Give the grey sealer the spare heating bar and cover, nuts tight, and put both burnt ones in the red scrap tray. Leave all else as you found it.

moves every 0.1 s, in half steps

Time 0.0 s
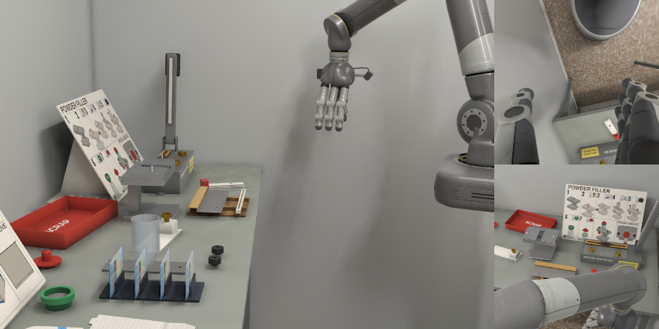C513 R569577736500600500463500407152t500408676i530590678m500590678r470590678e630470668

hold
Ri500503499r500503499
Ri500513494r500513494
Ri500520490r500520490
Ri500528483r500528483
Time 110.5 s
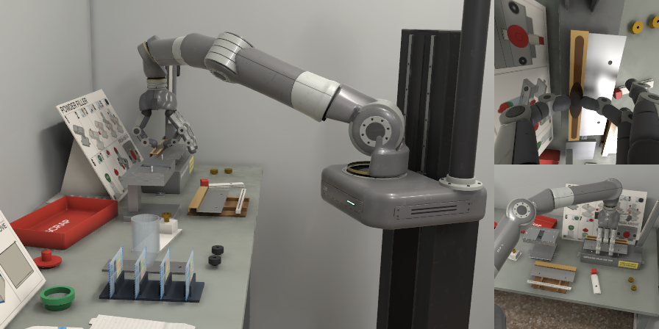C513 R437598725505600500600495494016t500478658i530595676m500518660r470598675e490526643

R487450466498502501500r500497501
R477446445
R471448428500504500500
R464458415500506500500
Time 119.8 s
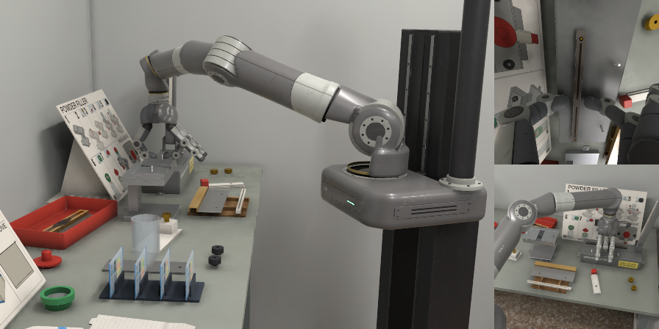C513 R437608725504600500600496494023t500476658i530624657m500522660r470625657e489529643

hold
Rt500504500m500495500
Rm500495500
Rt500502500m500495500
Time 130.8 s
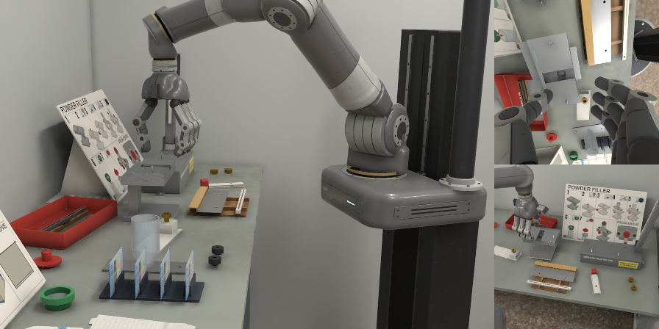C513 R455579636502600498596497473070t500445676i530539678m500539678r470538678e521494569

R606506552502490495500t500511500i500488500m500488500r500488500
R605510553502490495500t500511500i500488500m500488500r500488500
R601522555500490496500t500512500i500489500m500489500r500490500
R595538555500490496500t500512500i500495500m500494500r500495500
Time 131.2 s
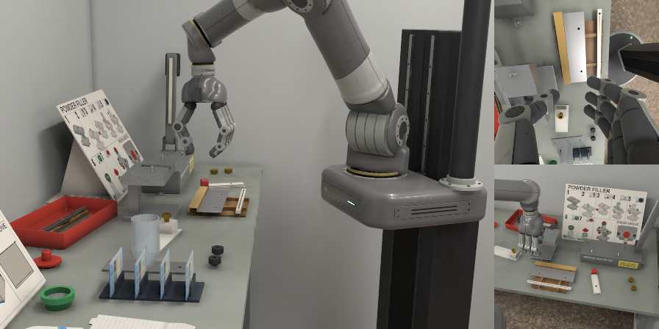C513 R478583648505600498598495480044t500458676i530525678m500525678r470525678e530486572

R586554555500488496500t500513500i500496500m500496500r500496500
R574566555501488497500t500513500r500498500e489488537
R562570552501488497500t500506500i500499500r500499500e479492539
R551568544501490497500t500503498i500497499m500498499r500497499e472500538
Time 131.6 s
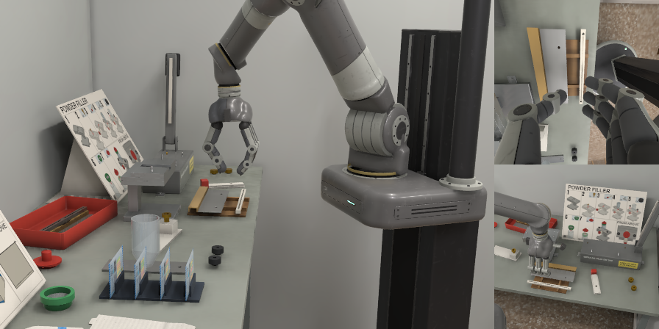C513 R494598659507600498599493489029t500470676i530523678m500522678r470523678e528483580

R536552531502492499500t500504500i500499500m500500499r500499500
R522534522502494499500t500504499i500498500m500499500r500499500
R512516510t500508498i500497499m500497499r500497499
R504504503t500511496i500495498m500495498r500495498
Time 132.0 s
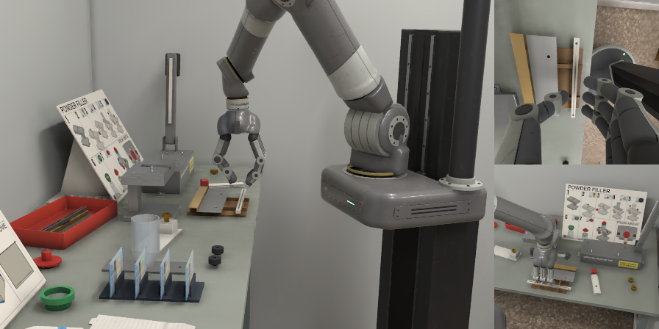C513 R498604663507600499599493493024t500474675i530521678m500521678r470521678e524484586

Rt500500501i500501500m500501500r500501500
Rt500498502i500503501
hold
Rm500502501
R500504500
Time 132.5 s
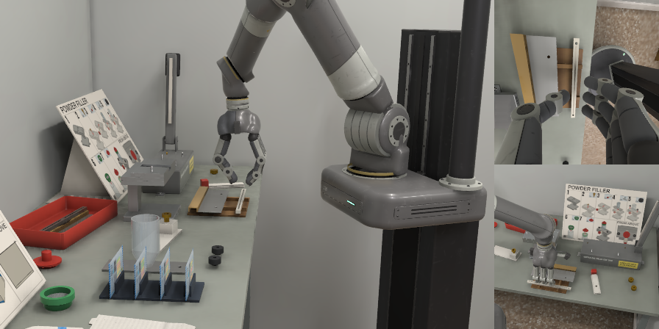C513 R498604663507600499599493493023t500475676i530522678m500522678r470522678e524484585

R498522501
R497542499
R499550498
R500548500
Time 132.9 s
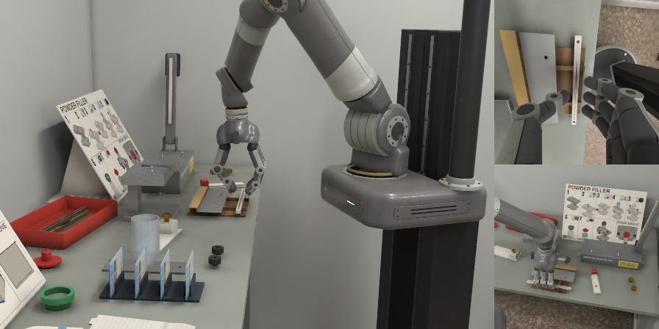C513 R498612663508600499599492493024t500475676i530522678m500522678r470522678e519487587

R500538500
R500524500
R500512500
hold
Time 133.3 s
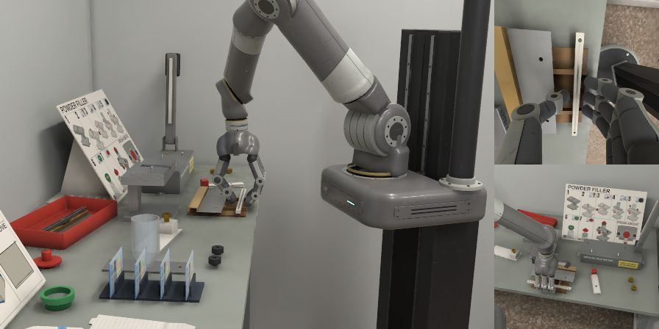C513 R498618663507600499599493493024t500475676i530522678m500522678r470522678e515490588

hold
Rt500504500i500496500m500496500r500497500
Rt500505500i500495500m500495500r500496500
Rt500505500m500495500
